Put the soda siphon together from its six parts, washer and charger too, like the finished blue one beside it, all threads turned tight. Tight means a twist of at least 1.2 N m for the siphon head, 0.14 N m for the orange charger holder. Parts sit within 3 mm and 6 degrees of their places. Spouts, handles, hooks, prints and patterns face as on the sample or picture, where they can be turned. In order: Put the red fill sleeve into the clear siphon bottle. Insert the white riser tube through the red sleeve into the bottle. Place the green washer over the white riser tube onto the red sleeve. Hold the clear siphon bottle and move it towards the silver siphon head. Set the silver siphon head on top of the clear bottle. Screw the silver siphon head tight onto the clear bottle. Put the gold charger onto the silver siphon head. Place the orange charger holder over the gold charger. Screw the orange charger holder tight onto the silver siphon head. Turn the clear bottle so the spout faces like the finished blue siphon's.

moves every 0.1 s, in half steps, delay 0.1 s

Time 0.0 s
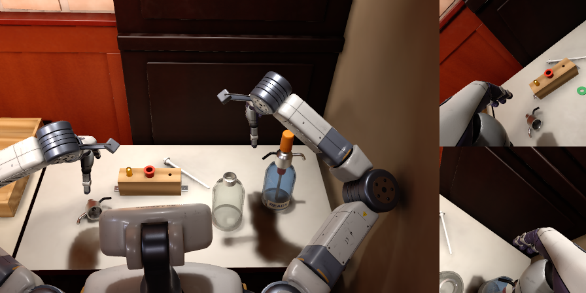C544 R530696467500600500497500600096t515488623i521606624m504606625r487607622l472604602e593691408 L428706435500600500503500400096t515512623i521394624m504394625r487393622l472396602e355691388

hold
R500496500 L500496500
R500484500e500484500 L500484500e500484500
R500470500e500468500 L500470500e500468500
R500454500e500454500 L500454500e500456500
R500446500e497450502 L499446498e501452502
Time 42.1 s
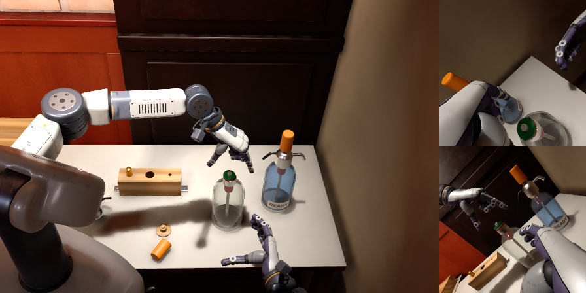C544 R520737408416517551552500585096t516466610i521627610m504624613r487623611l470618591e572694294 L517724459496600498401496515072t515512623i515394624m506457574r490460566l479460559e416671447

Rt500498498r500506495l499504495
hold
hold
hold
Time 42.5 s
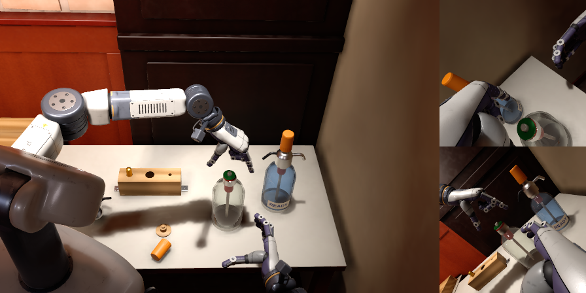C544 R520737408416517551552500585096t515463607i521630607m504630608r487631605l470623585e572694294 L517724459496600498401496515072t515512623i515394624m506457574r490460566l479460559e416671447

hold
hold
Rl500502498
hold
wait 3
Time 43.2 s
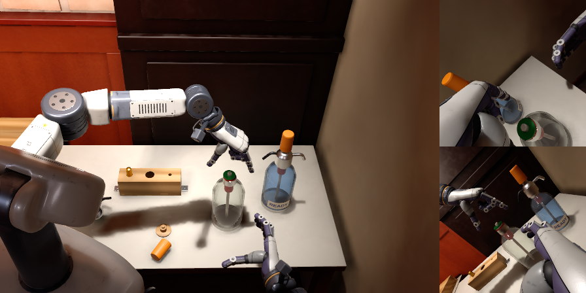C544 R520737408416517551552500585096t515463607i521630607m504630608r487631605l469625583e572694294 L517724459496600498401496515072t515512623i515394624m506457574r490460566l479460559e416671447

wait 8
R508510521501500502500t500503502i500496503m500497503r500496503l501497503 L472498504498498501500t500494502i500506502
R519522545502500503500t500511509i500488510m500488510r500488510l502490510 L443496508497492499500t500485502i500518502
R527534573504498507500t500512509i500488510r500488510 L409496513493488497500t500486501i500516501e401490520
R534540590506498510500t500510508i500489509m500489509r500489508l501493507 L389496516491486496500t500490500i500511500e382488516
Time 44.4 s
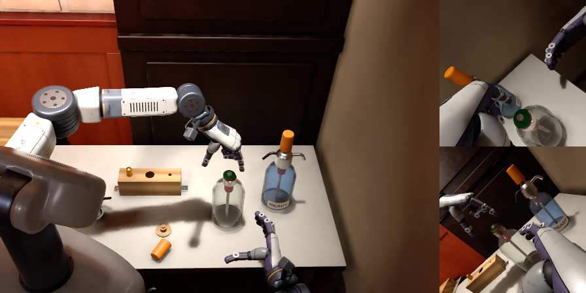C544 R523739414416515551552500585096t515469612i521623613m504624614r487624611l471619590e572697297 L510724460496600497401496511055t515502625i515407626m506457574r490460566l479460559e410671449

R537546600506500510500t500507504i500494504m500495503l501498502 L378498516489484498500t500493499i500509499e373494510
R540548600506500510500t500502502i500498501m500499500l501497503 L377502515490482499500t500489500i500512500e372502501
R541548597505500511500t500504501i500493502m500497500 L378514513490482499500t500489500e376506491
R537544592505500511500t500497498i500499500m500499501l500498502 L379524515491484496500t500490500i500505500e381512484
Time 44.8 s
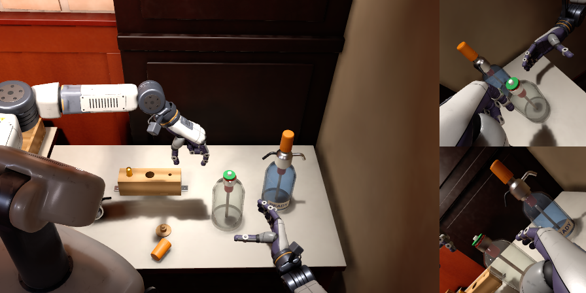C544 R531749435414505550551500586096t515478618i521614619m504616619r487616616l472613595e571708321 L483724463499599489400499498034t515488625i515422625m506457574r490460566l479460559e380670450

R529536576505500508500t500500499 L381532514489484498500t500499500i500503500
R522526553t500504502i500501500m500501500 L383536513490484499500t500496499i500508499m500500498r500500498l500500499
R513514527501502502500t500514505i500494502m500497500 L383540513490484499500t500501500i500501500m500500501r500500499l500501500
Rt500501500i500501500m500500501 L384540512492484498500t500495499i500504499m500500499
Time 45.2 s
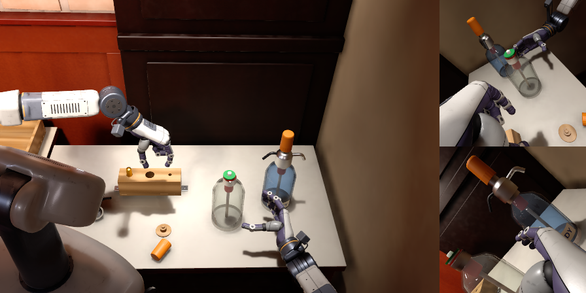C544 R536755447413500550550500587096t515480618i521613619m504616620r487616616l472613596e568713333 L462730466502599483401500488027t515484624i515427625m506457573r490460565l479460559e363673447

Rt500501500i500501500m500499501 L383542513491484496500t500499500i500496500m500500501r500500501e406524453
Rt500493498i500504499m500501501 L387546513491482496500l500500501e417522451
L393558514490482499500e427522452
Rm500501500 L399570512490484499500e440526455
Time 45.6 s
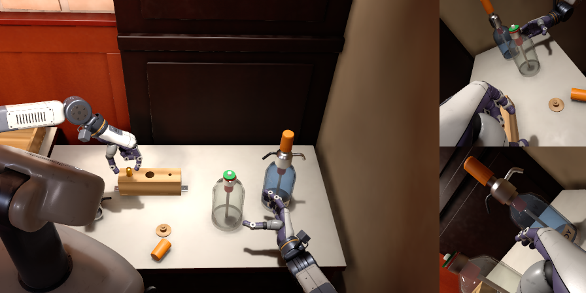C544 R536755447414500551551500586096t515481619i521614619m504615621r487616616l472613596e567713334 L439739468507597478403501476027t515482624i515425625m506457574r490460566l479461559e343678438

L406578512492484498500e450524458
L410584512491484496500e461524465
L415588512491484496500
L419584511492484498500
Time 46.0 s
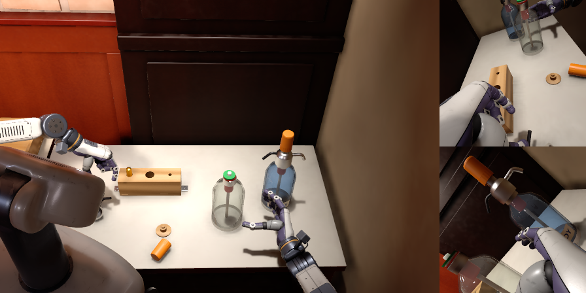C544 R536755447414500551551500586096t516479618i521614619m504615621r487616616l472613596e568713334 L420755470511595472406501466027t515482624i515424625m506457574r490460566l479461560e333683429

L434568509493486500500
L451548505496490500500
L476524503
L491508501
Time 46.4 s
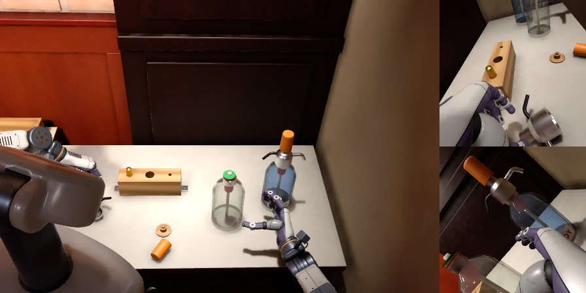C544 R536755447414500551551500586096t516479618i521614619m504615621r487616616l472613596e568713334 L408767472514594469409500458027t515483624i515424625m506457574r490460566l479461560e329687425

L500500500500500500500
hold
hold
R476504515 L502522496500498500500
R452506528t500504502i500496502m500495502r500496503l500496503 L503542493
